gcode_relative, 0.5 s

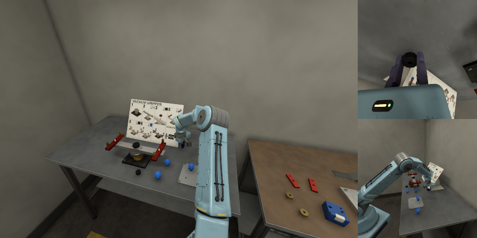R 556 -313 51, -1 1 -100, -12 99 1, 28. Base. Camera 11 129 664, 68 -54 -50, -62 -79 0

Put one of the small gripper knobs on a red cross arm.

G91 G1 X-0.3 Y22.4 Z84.1 A0.0 B-0.6 C34.6 S0.0
